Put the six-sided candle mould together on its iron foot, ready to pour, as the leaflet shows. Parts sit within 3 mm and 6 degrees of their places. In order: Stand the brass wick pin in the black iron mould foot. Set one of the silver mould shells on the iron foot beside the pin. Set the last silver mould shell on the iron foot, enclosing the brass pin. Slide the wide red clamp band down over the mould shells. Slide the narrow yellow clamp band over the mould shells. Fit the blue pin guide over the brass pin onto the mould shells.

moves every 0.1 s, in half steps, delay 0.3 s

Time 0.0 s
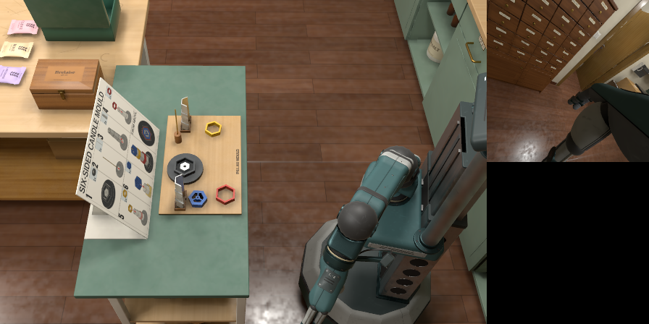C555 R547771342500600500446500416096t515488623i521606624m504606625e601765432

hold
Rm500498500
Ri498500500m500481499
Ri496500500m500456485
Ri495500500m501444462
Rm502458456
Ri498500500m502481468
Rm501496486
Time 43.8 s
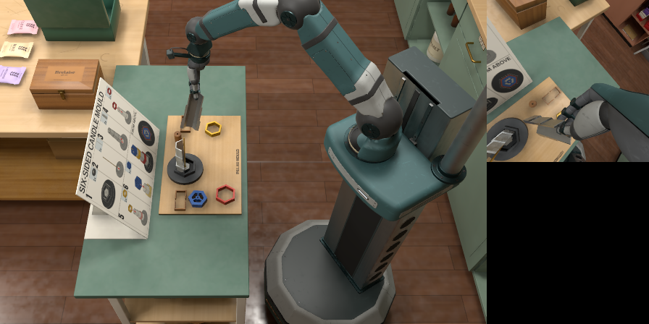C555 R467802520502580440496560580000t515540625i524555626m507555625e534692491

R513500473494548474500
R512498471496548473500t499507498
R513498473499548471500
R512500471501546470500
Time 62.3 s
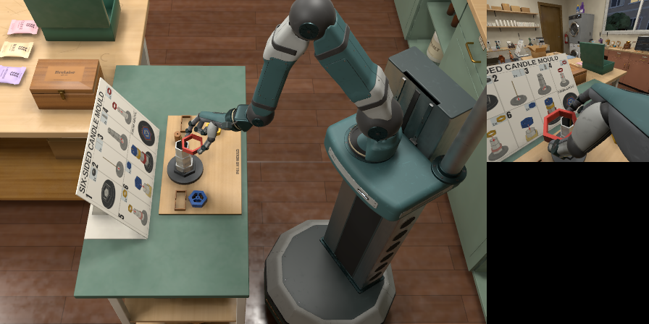C555 R465800478445574462443500582036t516512624i515581625m506545564e539680470

R497544508501502502500
R502526504
Rt499510499m500500499
hold
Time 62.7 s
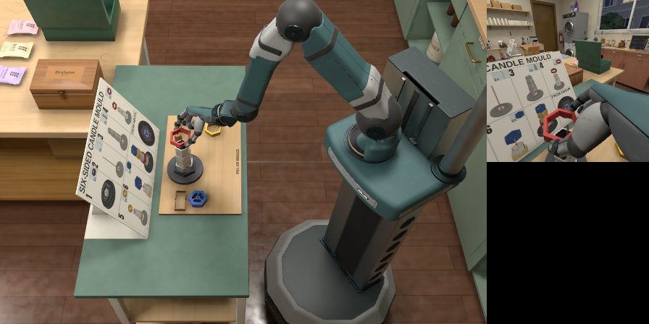C555 R458809485444575464446500584036t516512624i515581625m506545564e530688474

hold
R503514501499502498500
R503530501497502499500
R503546501
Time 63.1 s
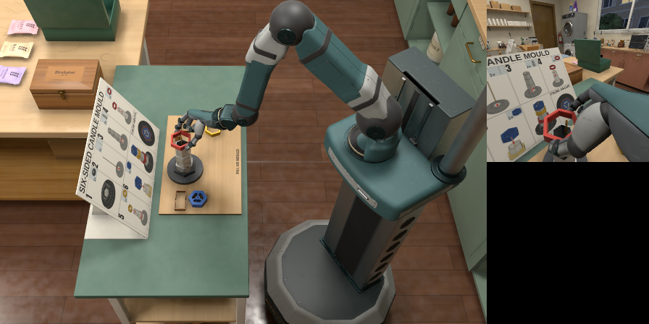C555 R459811486443574464447500585036t515512624i515581625m506545563e529690475

R502550499
R502548499
R500542500
R500536500
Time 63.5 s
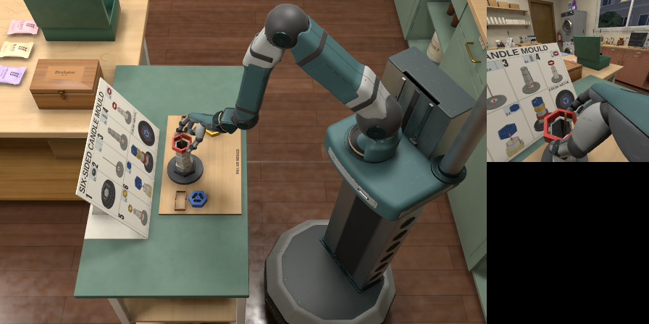C555 R459818486443574464447501585036t514512624i515581625m506545563e524696476

R500534500
R500534500
R501538502
R501538502
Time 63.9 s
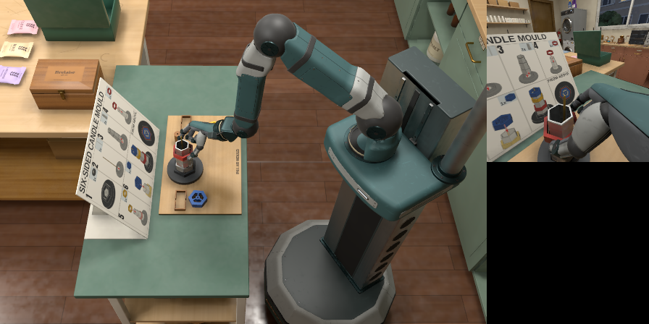C555 R459826485443574464447501585036t514512624i515581625m506545563e519703477

R501534502
R502528499t502510499
R500520500
R500510500
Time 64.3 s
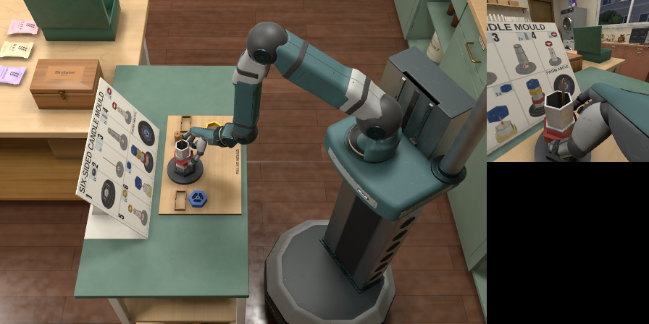C555 R459834486443574464447501585036t514512624i515581625m506545563e516710479

hold
hold
R500502500
Rt500508500i501493500
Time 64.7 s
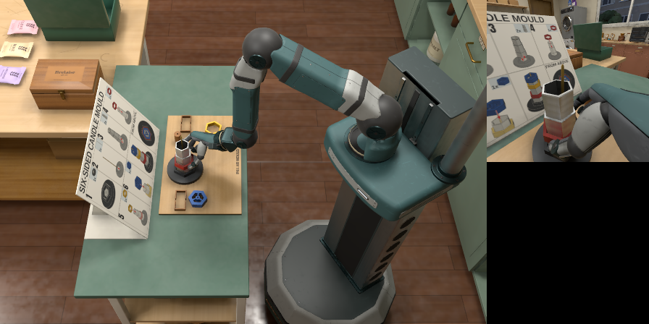C555 R459837486443574464447501585036t516512624i515581625m506545563e515713479

Rt500503500i500498500
Rt500499500i500501500
Rt500497500i500503500
Rt500495500i500505500
hold
Rm500499503
Rt500499500m500499507
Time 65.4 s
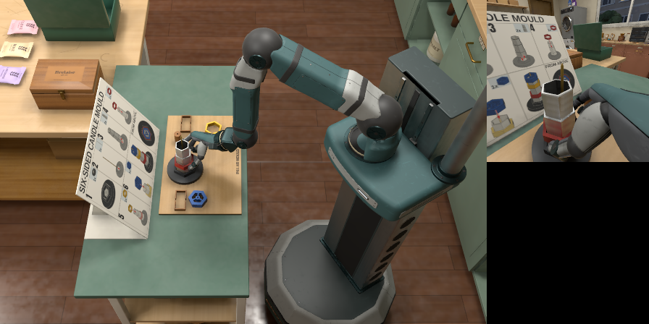C555 R459838486443574464447501585040t516509624i515583625m506545563e514713479

R503496501t500496500i500504500m500498507
R510484506500502500500m500500506
R521468514500504500500t499497500m500500505
R532452520500506500500
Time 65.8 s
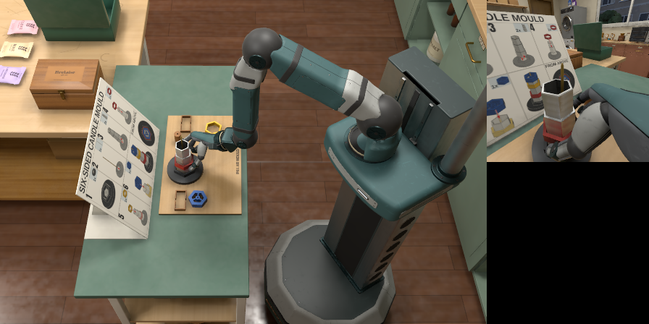C555 R459838486443574464447501585044t516506624i515587625m506543567e515713479

R538444523500508500500
R532452520500508500500
R523466515m500500501
R511484508
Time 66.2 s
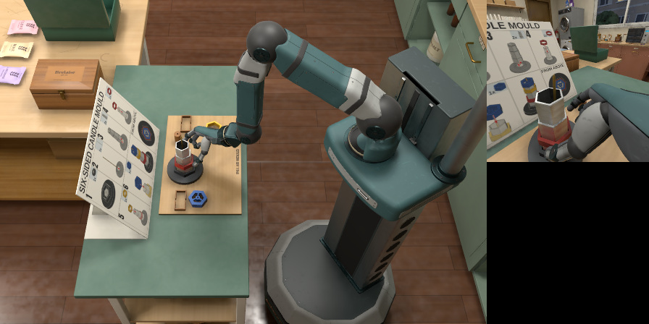C555 R464830489442574466450501587049t515503624i515590625m506543573e520704480

R504494503
hold
hold
R506506517504502498500i500499500
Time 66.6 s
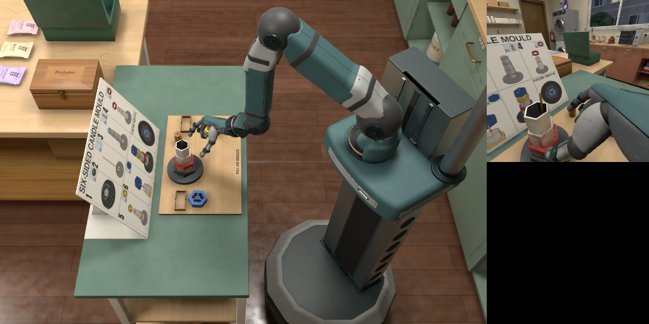C555 R468824491441574468453501588049t515503624i515590625m506543574e523699481

R513514538507504496500t500505500i500495500m500500499
R521524563512504492500t500503500i500498500m500501500
R527530580514506488500t500505500i500496500m500500499
R531532592514506484500t500501500i500501500m500500501
R531534594513504478500
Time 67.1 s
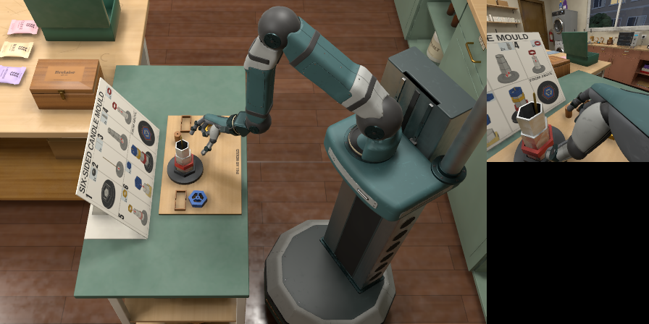C555 R470826496442576471454499589046t515504624i515588625m506543574e524701485

R529532593510504475500t500499500
R529528589507502474500
R524522571504502480500
R518516549502502486500
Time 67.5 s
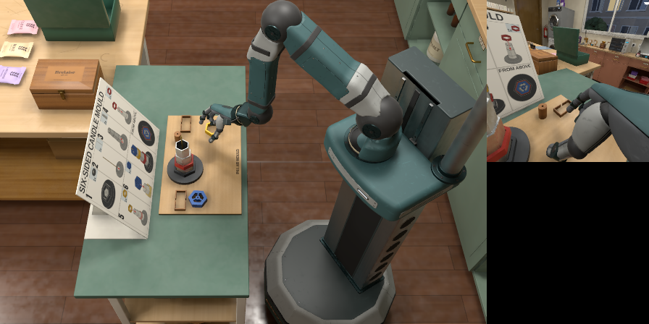C555 R476833515452585480457496590044t515507624i515588625m506543575e527704496

R511508526
hold
hold
hold
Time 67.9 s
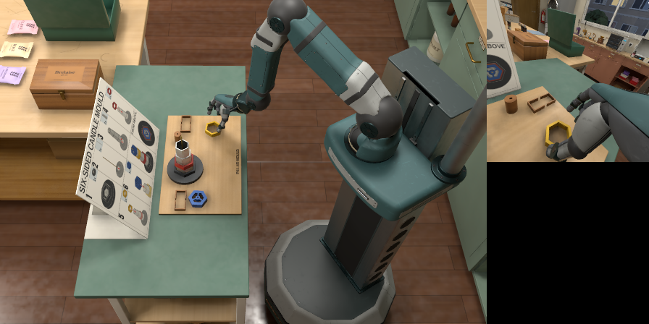C555 R481838527463591483458500591045t515506624i515588625m506543575e530705501

hold
hold
R496518500499498498500
R492536497i500499500
R492542497500498500500t500504500i500496500m500500498
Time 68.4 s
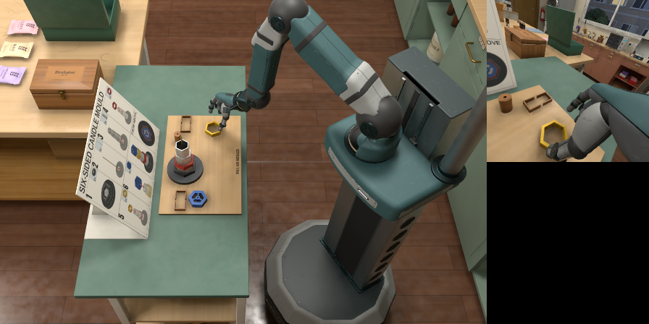C555 R481838528463591483458500591045t515506624i515588625m506543575e530705501

R495536498t501500500i500499500m500500499
R499530498t500504500i500496500m500500499
R501526497t500501500i499500500m500500501
R500516500
